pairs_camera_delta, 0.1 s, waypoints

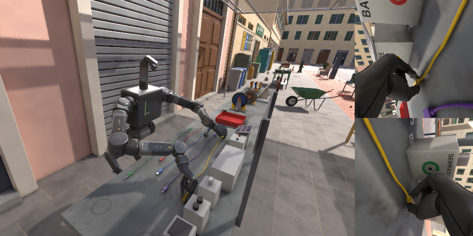R 36 367 795, -35 89 -30, 88 21 -42, 0, tips 15 36 124, 18 59 126, 6 43 68, -9 40 60, -21 39 54. L 363 150 1371, 29 46 84, -88 -21 42, 0, tips 13 -37 124, 20 -58 127, 6 -44 68, -10 -40 60, -21 -40 54. Base. Camera 653, 5 -92 -38

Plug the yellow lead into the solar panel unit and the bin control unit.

R: position x=+0 y=+4 z=+4 rotation rx=+0.8 ry=-0.4 rz=+0.3 grip=-1 thumb thumb_x=+2 thumb_y=+17 thumb_z=-6 index index_x=+1 index_y=-21 index_z=-8 middle middle_x=+0 middle_y=+0 middle_z=-3 ring ring_x=+0 ring_y=+0 ring_z=-2 little little_x=+0 little_y=+1 little_z=-2 | L: position x=+1 y=+1 z=-1 rotation rx=+0.2 ry=-0.1 rz=+0.8 grip=+1 thumb thumb_x=+5 thumb_y=-18 thumb_z=-7 index index_x=+0 index_y=+21 index_z=-8 middle middle_x=+0 middle_y=+0 middle_z=-4 ring ring_x=+0 ring_y=-1 ring_z=-2 little little_x=+0 little_y=+0 little_z=-2 | base forward=+0 left=+0 turn_left=+0.0
